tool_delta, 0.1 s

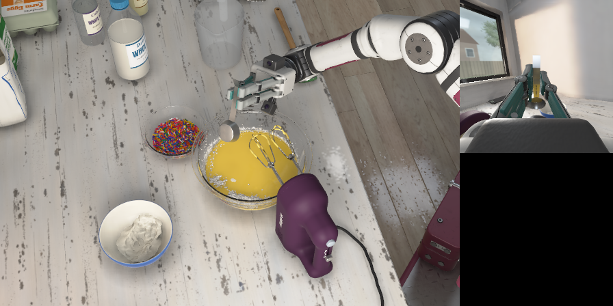R -12 1033 875, -57 -42 -71, -81 15 57, 12. Camera 1293, -2 81 58, 100 3 0

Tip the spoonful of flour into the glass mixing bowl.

R501501499499499501488
